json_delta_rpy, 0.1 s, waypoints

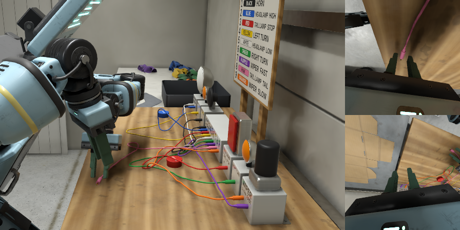R 369 -394 222, 23 14 -96, -49 87 1, 26. L 320 -85 27, -6 -34 -94, 99 -17 -1, 26. Base. Camera 448 -1074 519, 8 95 -30, 100 -8 3

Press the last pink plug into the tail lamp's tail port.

{"right": {"position": {"x": -0.4, "y": 0.3, "z": -0.5}}, "left": {"position": {"x": -0.5, "y": 0.5, "z": -15.7}, "rotation": {"roll": 0.2, "pitch": 0.0, "yaw": 0.9}}, "base": {"forward": -0.2, "left": -0.3, "turn_left": 0.0}}
